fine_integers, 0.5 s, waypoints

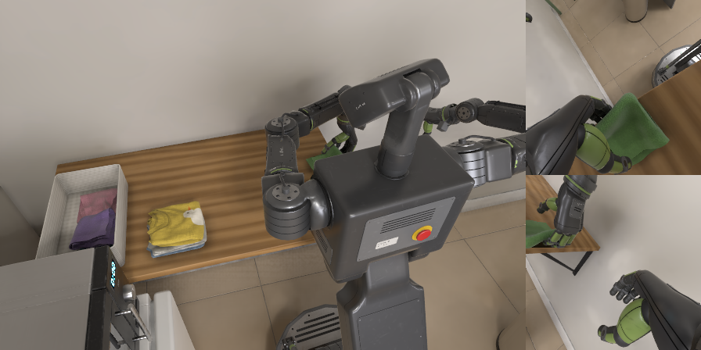R 417 -388 1000, 21 10 -97, 89 40 23, 53, tips 15 13 125, 21 81 125, 4 80 125, -12 81 122, -28 83 110. L 450 -108 957, 1 62 -79, 0 79 62, 72, tips 15 -3 125, 21 -92 126, 4 -89 125, -12 -92 122, -26 -82 111. Base. Camera -444 397 1863, 68 -19 -71, -29 -96 -3
41682,-38755,100041,16317,25234,2949,5291,1484,1262,12478,2112,8074,12494,370,8033,12497,-1237,8077,12154,-2768,8269,10959,45028,-10753,95669,69,29658,10202,7232,1515,-312,12468,2087,-9210,12586,378,-8878,12544,-1239,-9170,12188,-2645,-8249,11093,0,0,0

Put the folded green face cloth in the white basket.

41685,-38755,100037,16316,25234,2944,5266,1492,1262,12453,2116,8078,12492,373,8038,12493,-1304,7999,12216,-2762,8285,10956,45005,-11271,95192,106,29772,10082,5890,1516,-991,12467,2082,-8634,12583,382,-7919,12549,-1235,-8293,12187,-2742,-9048,10893,5,18,1
